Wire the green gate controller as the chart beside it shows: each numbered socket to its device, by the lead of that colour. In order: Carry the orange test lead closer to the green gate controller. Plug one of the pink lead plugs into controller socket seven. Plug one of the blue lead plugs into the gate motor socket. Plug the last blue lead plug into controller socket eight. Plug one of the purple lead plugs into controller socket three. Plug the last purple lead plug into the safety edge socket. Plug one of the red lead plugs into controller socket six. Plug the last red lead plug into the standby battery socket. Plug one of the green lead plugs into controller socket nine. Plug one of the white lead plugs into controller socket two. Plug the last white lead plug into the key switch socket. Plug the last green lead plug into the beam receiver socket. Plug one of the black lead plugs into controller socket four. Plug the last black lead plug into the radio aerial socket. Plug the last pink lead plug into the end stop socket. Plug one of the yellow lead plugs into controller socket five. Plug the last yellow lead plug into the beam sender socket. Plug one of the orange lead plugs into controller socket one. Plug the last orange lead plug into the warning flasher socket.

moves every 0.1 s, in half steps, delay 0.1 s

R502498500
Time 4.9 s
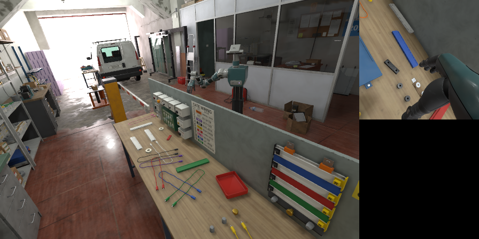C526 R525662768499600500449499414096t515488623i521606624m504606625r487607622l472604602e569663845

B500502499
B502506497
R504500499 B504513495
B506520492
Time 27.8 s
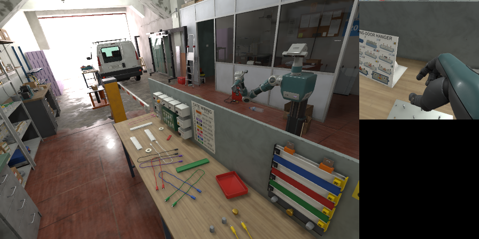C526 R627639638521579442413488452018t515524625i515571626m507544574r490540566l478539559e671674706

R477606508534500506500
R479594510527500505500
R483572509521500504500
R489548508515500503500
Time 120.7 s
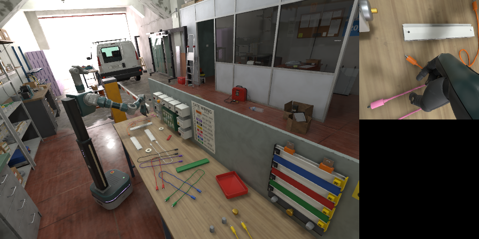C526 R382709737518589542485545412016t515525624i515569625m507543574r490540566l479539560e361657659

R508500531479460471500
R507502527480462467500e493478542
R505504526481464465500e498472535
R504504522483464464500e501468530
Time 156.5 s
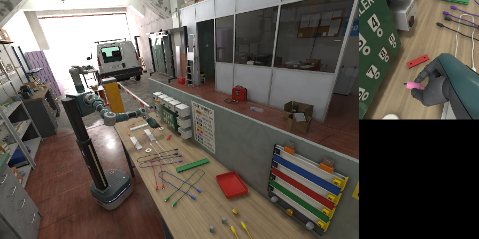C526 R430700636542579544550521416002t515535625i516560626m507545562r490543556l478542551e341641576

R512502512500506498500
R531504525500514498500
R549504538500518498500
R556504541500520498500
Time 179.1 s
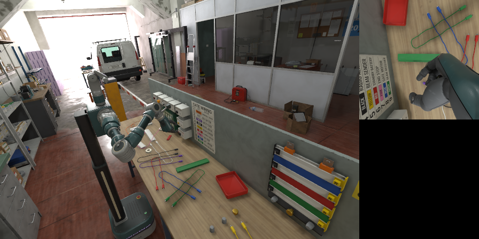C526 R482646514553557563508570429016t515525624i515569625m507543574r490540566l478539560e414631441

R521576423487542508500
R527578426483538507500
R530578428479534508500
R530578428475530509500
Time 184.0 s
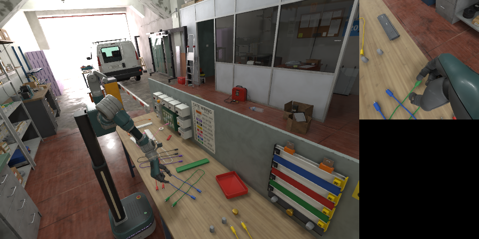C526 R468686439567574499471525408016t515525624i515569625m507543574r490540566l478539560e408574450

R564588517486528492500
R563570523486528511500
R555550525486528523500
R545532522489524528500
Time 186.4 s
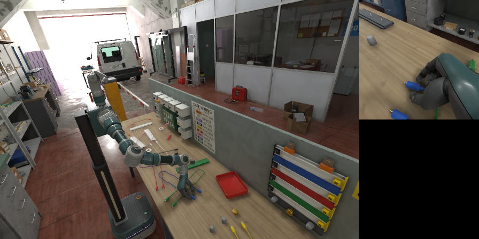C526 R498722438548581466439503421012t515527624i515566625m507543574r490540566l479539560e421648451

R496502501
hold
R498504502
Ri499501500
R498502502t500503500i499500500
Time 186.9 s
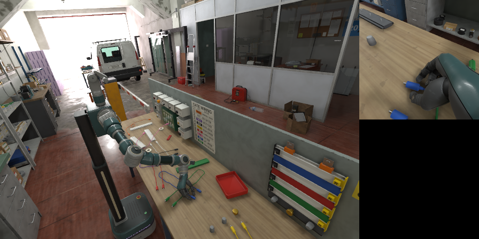C526 R498723438548581465439503421012t515527624i516566625m507543574r490540566l479539560e421649451

Rt500505500i500497500
hold
Rt500504500
Rt500504500i500496500
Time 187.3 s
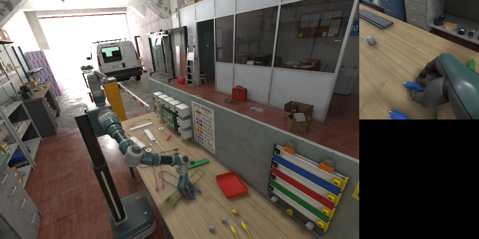C526 R498723438548581465439503421007t515532624i516564625m507543574r490540566l479539560e421649452

R498500502
Rt500504500i500496500
Rt500504500i500495500
R496502503t500502499i500497499r500500499
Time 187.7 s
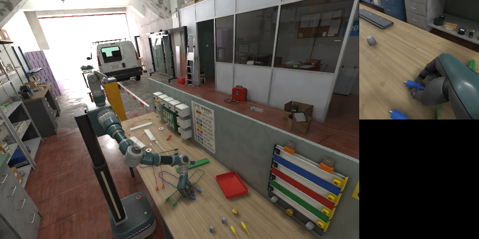C526 R498722438548581466439503421003t515535625i516562626m507543574r490540566l479539560e421649451

Rt500506498i501493498m500500498r500500498l500500498
R498502502t501510496i502489496m500500497r500500497l501500497
Rm500500497r500500497
Rt501511497i501489497m500500497r500500497l501501497
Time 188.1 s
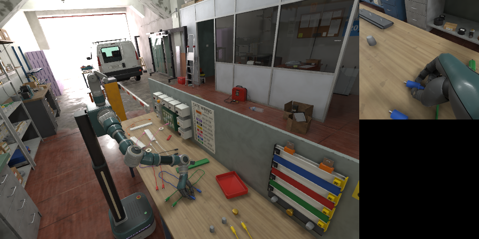C526 R498723438548581466439503421001t515536624i516561625m507544572r490540564l479539558e421649451

Rm500500497r500500497
Rt501510497m500500497r500500497l500500498
Rm500500497r500500497l500500498
hold
R494494501t501513496i502488496m500500497r500501497l500501498
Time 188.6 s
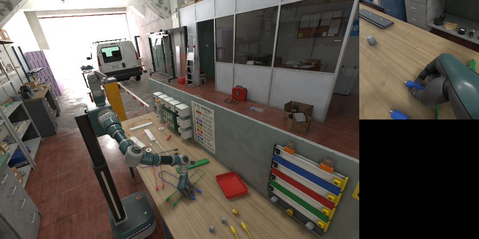C526 R498722438548581466439503421001t515536624i516561625m507544568r491540560l479540554e421649452

R484474501t502517494i503483494m500500497l500501498
R472448501500500498500t501515495i502485495m500500497
R467414506497500494500t501509497i501491497m500501497r499501499l500501499
R470390514494500489500t501508497i501492497l500501499
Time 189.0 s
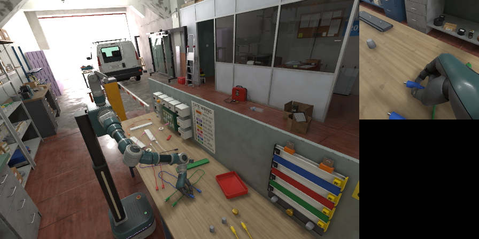C526 R496718438548580466439503421001t515536624i516560625m507544565r491541557l479541552e419643448

R477378520491500485500t501510497i502490497r499501499
R486376525491500483500t501512496i502488496r500501499
R490376526491500481500t501514495i502486495r500502499
R490376526491498481500t502516494i502484494
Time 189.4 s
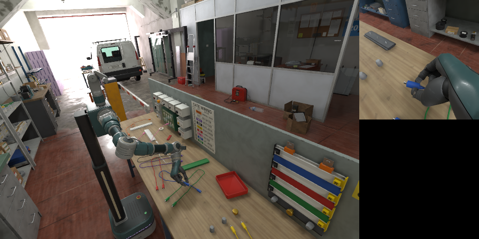C526 R491694441556574462440505420001t515536624i516561625m507545563r490542556l478542551e417625442

R488376526493496483500t502517494i503483494
R487376527495492483500
R487378527495490483500
R487378527495490485500
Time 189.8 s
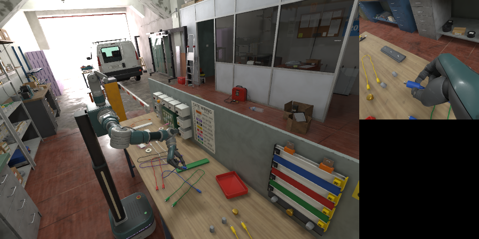C526 R490668447566564460443508418001t515536624i516560625m507545563r490543556l478542551e414607440

R487378527497488484500
R485378527499484484500t502512496i501488496
R483378528500482486500t502513495i502487495e445434498
R483378528500480486500t502515495i502485495
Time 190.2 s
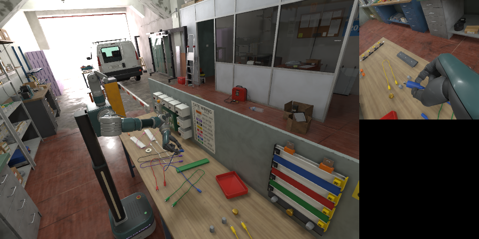C526 R487642452577555466452512413001t515536624i516560625m507545563r490543556l478542551e406590440

R483380528501478486500t503517494i503483494
R481380528501474484500
R479380528503472483500
R476380527503470483500t502517494
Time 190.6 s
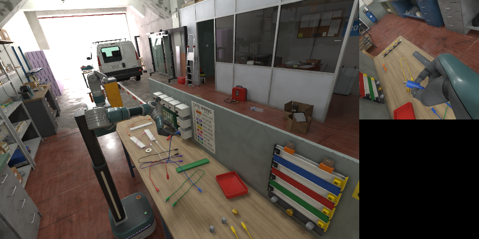C526 R484617458586546479468517407001t515536624i516560625m507545563r490543556l478542551e392579440

R476382527505466481500
R474382527506462479500
R472384525510460476500
R470386524512458476500
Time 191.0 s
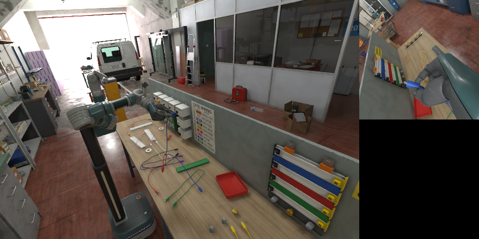C526 R480592465594534502494523403001t515536624i516560625m507545563r490543556l478542551e374577438

R469392522514456475500
R471400521515456473500
R473408519517458472500
R473416519519460472500
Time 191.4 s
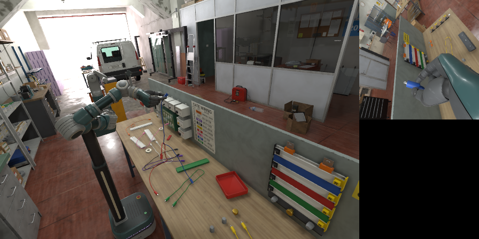C526 R473569470593515534528531409001t515537624i516560625m507545563r490543556l478542551e362588433

R475424519522460474500
R475428517524460473500
R474432515528462473500
R474436515530464472500
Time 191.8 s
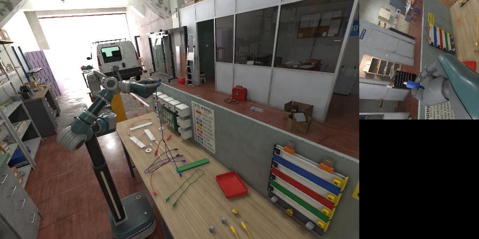C526 R467551474580491560559535427001t515537624i516560625m507545563r490543556l478542551e363601429

R474442515530466474500
R476448514530468476500
R478452514531470478500
R480458514527472481500
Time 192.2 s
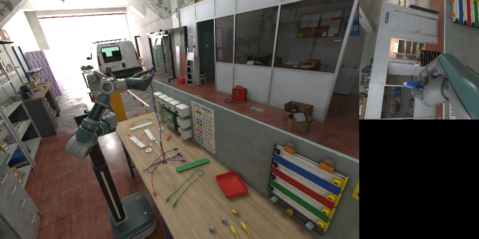C526 R461538477559463572581535453001t515537624i516560625m507545563r490543556l478542551e369611428

R484468511522480484500
R490478510514486489500
R493488507507492495500
R497494505t504517494
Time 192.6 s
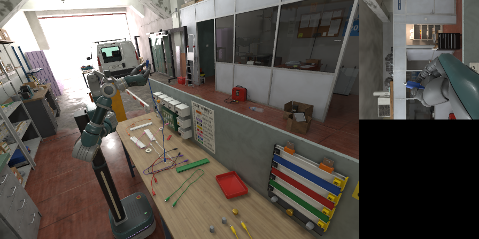C526 R457531478542446573590532471001t515537624i516560625m507545563r490543556l478542551e374616428

hold
hold
hold
hold
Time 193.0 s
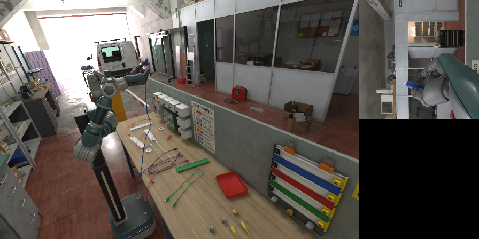C526 R457530478540445573591531473001t516537624i516560625m507545563r490543556l478542551e375617428

R501500506
R503500508
hold
R501500506
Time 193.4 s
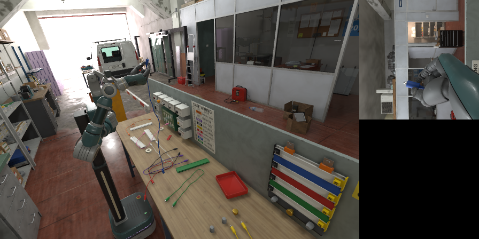C526 R457530478541445573591531473001t516537624i516560625m507545563r490543556l478542551e375617428

R499500504
hold
hold
hold
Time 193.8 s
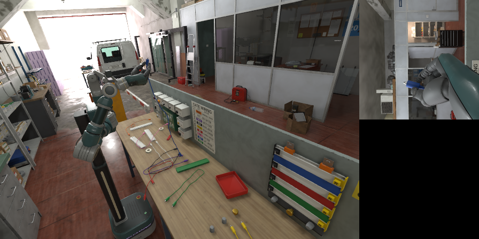C526 R457530479541445573591531473001t516537624i516560625m507545563r490543556l478542551e375617428

hold
hold
hold
hold
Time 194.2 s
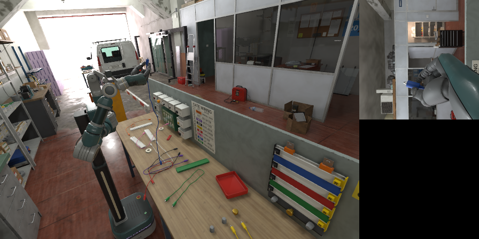C526 R457530479541445573591531473001t516537624i516560625m507545563r490543556l478542551e375617428

hold
hold
hold
hold
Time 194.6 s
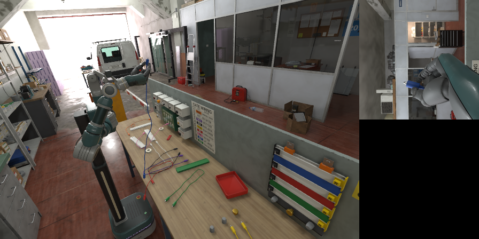C526 R457530479541445573591531473001t516537624i516560625m507545563r490543556l478542551e375617428

hold
hold
hold
hold
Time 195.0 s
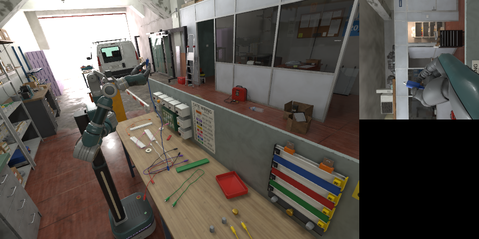C526 R457530479541445573591531473001t516537624i516560625m507545563r490543556l478542551e375617428

hold
hold
hold
hold
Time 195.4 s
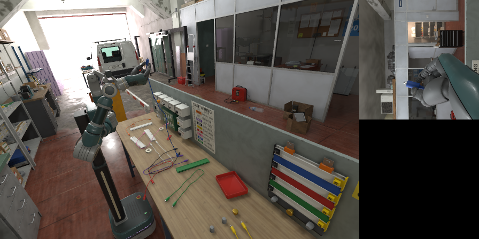C526 R457530479541445573591531473001t516537624i516560625m507545563r490543556l478542551e375617428

hold
hold
hold
hold
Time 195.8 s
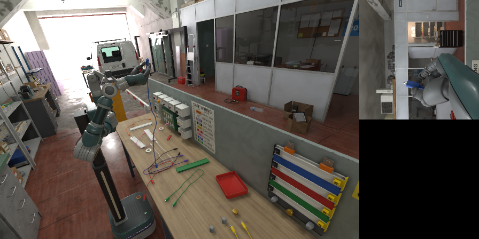C526 R457530479541445573591531473001t516537624i516560625m507545563r490543556l478542551e375617428

hold
hold
hold
Rt502516494i503482493
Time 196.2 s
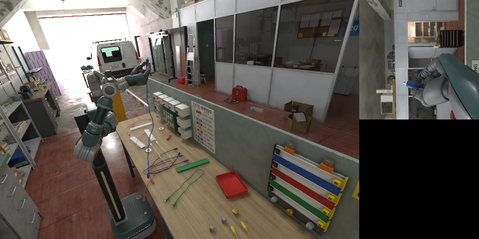C526 R457530479541445573591531473001t516537624i516560625m507545563r490543556l478542551e375617428

hold
hold
hold
hold
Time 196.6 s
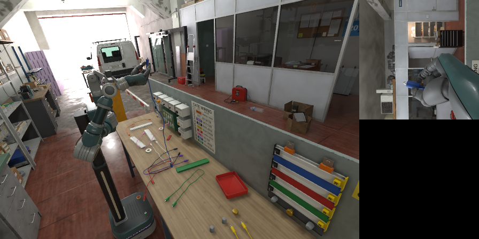C526 R457530479541445573591531473001t516536624i516560625m507545563r490543556l478542551e375617428

hold
hold
hold
hold
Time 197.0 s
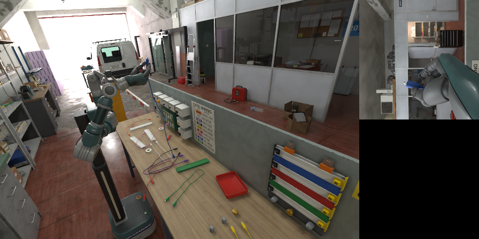C526 R457530479541445573591531473001t516536624i516560625m507545563r490543556l478542551e375617428

hold
hold
hold
hold
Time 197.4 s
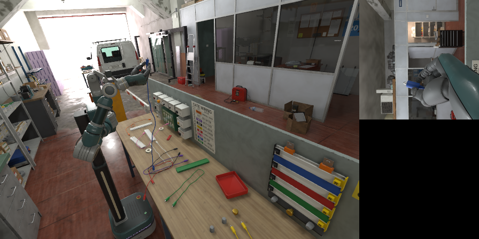C526 R457530479541445573591531473001t516536624i516560625m507545563r490543556l478542551e375617428

hold
hold
hold
hold
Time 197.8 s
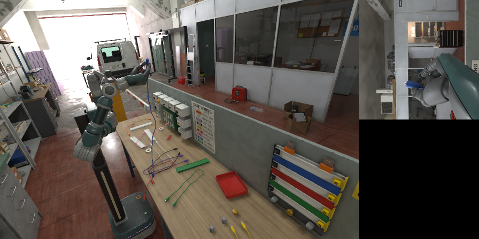C526 R457530479541445573591531473001t516536624i516560625m507545563r490543556l478542551e375617428

hold
hold
hold
hold
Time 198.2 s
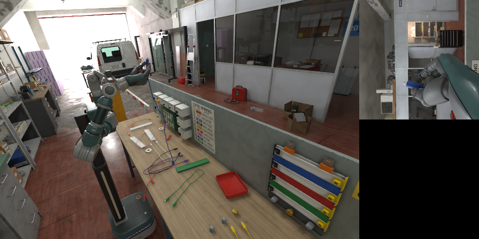C526 R457530479541445573591531473001t516536624i516560625m507545563r490543556l478542551e375617428

hold
hold
hold
hold
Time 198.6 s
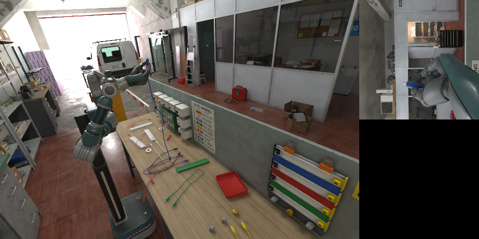C526 R457530479541445573591531473001t516536624i516560625m507545563r490543556l478542551e375617428

hold
hold
hold
hold
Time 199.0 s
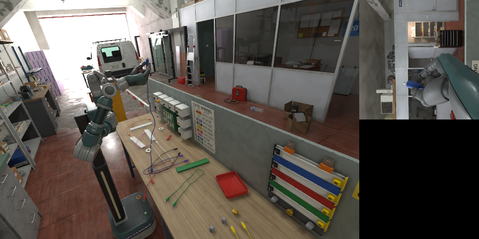C526 R457530479541445573591531473001t516536624i516560625m507545563r490543556l478542551e375617428

hold
hold
hold
hold
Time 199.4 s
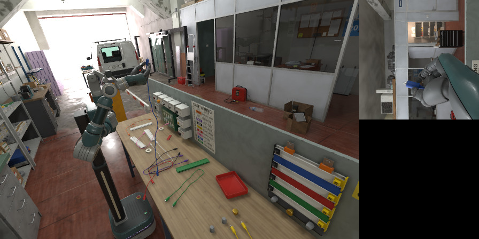C526 R457530479541445573591531473001t516536624i516560625m507545563r490543556l478542551e375617428

hold
hold
hold
hold
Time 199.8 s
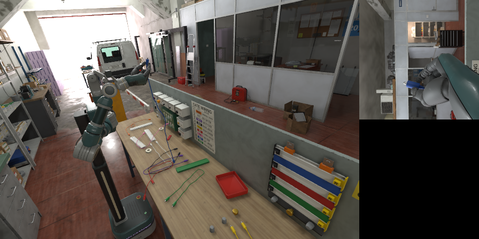C526 R457530479541445573591531473001t516536624i516560625m507545563r490543556l478542551e375617428

hold
hold
hold
hold
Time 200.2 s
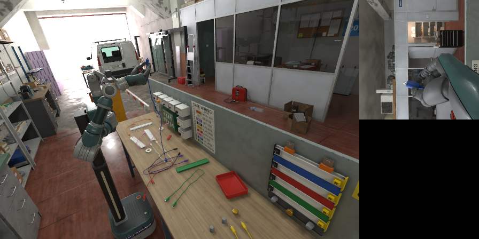C526 R457530479541445573591531473001t516536624i516560625m507545563r490543556l478542551e375617428

hold
hold
hold
hold
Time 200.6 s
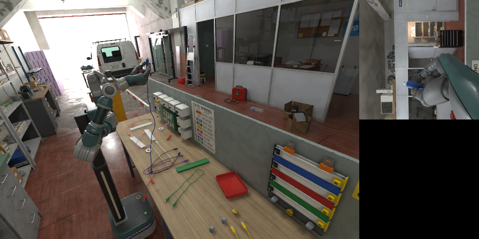C526 R457530479541445573591531473001t516536624i516560625m507545563r490543556l478542551e375617428

hold
hold
hold
hold
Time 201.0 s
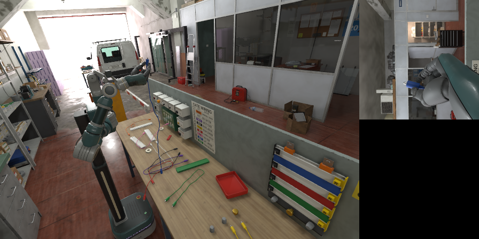C526 R457530479541445573591531473001t516536624i516560625m507545563r490543556l478542551e375617428

B500503500
B500511500
B500521500
B499530500
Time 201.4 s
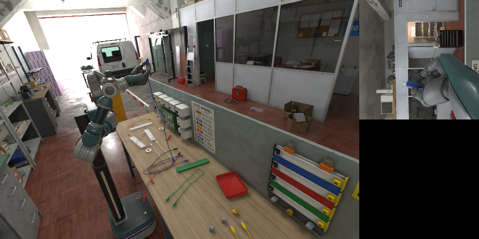C526 R457530479541445573591531473001t516536624i516560625m507545563r490543556l478542551e374617429

B499538501
Rt503514495i502484494 B499546501
Rt502509497i501489496 B499554501
Rt502506498i501492497 B498559500
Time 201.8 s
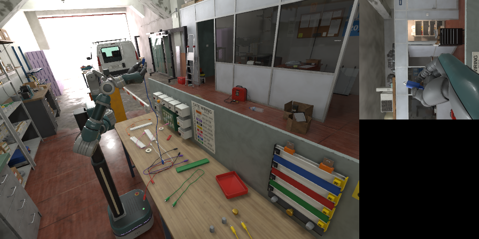C526 R449530493540445573591531473001t516536624i516560625m507545563r490543556l478542551e367616442

B498564501
Ri501493498 B499568501
B499571501
B499572500
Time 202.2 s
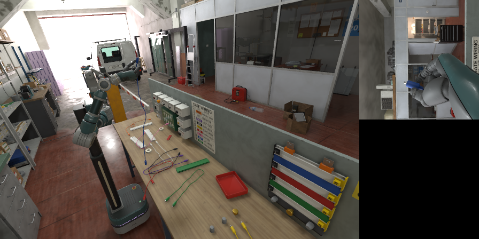C526 R435530516540445573591531473002t516535624i516560625m507545563r490543556l478542551e353616465

B498572501
B498571501
B498569501
B499566501
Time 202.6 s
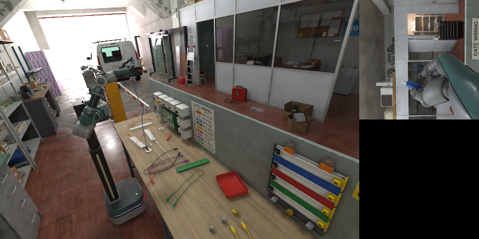C526 R420530542540445573591531474002t516535624i516561625m507545563r490543556l478542551e338617491

B499562501
B499556501
B498549500
Rt500507498 B499542500
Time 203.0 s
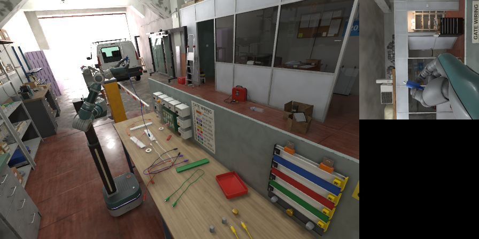C526 R406530565540445573591531474002t516535624i516561625m507545563r490543556l478542551e325617513

B499534500
B500526500
B500516500
B500507500
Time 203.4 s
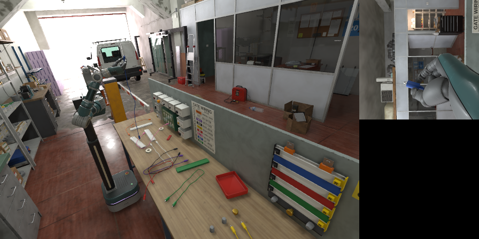C526 R398530578540445573591531474002t516535624i516561625m507545563r490543556l478542551e316617526

hold
hold
hold
hold
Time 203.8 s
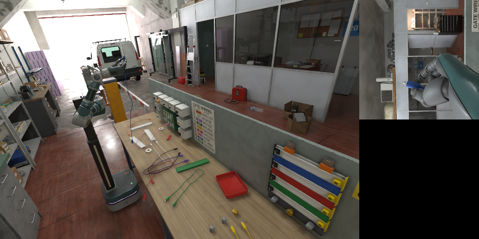C526 R398530578540445573591531474002t516535624i516561625m507545563r490543556l478542551e316617527

hold
hold
hold
hold
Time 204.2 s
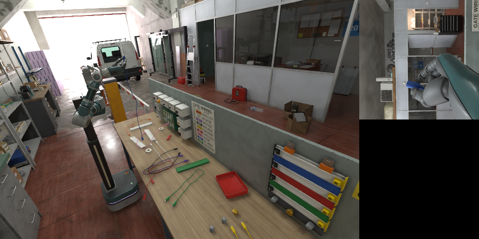C526 R397530580540445573591531474002t516535624i516561625m507545563r490543556l478542551e316617527

hold
hold
hold
hold
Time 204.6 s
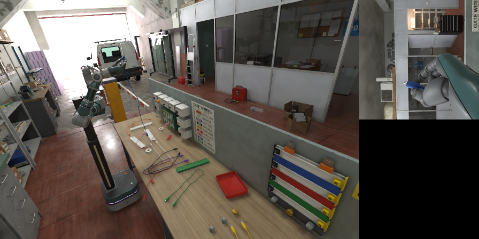C526 R397530579540445573591531474002t516535624i516561625m507545563r490543556l478542551e316617528

hold
hold
hold
hold
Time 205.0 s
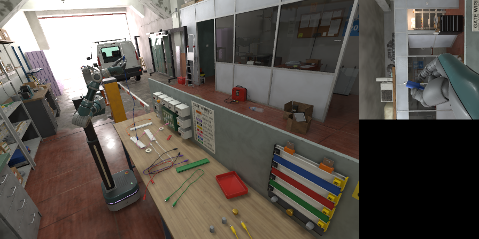C526 R397530579540445573591531474002t516535624i516561625m507545563r490543556l478542551e316617528

hold
R496502533498492498500
R491506565497482496500
R487510598497472496500
